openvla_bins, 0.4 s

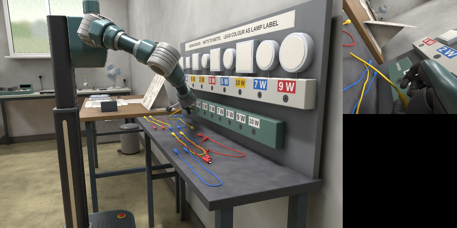R 89 -24 1402, 32 58 75, -34 -67 66, 11, tips 17 29 106, 17 66 107, 7 44 74, -10 41 64, -22 39 59. Base. Camera 1085, -3 -98 -18

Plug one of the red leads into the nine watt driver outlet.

123 122 115 127 130 129 29 128 128 128 128 128 128 128 128 128 128 127 129 128 128 128 128 128 128
